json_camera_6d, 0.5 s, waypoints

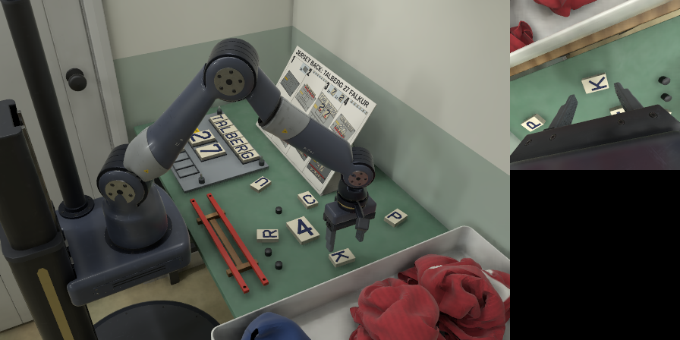R 216 170 1184, 0 78 62, -92 24 -31, 72. Base. Camera 925, 0 -79 -61
{"arm": {"position": [0.216, 0.170, 1.184], "rotation": [0.393, 0.571, -0.721, -0.919, 0.243, -0.309], "gripper": 0.072}, "base": [0.000, 0.000, 0.000]}

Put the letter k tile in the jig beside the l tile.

{"arm": {"position": [0.215, 0.200, 1.207], "rotation": [0.385, 0.570, -0.726, -0.923, 0.240, -0.301], "gripper": 0.072}, "base": [0.000, 0.000, 0.000]}
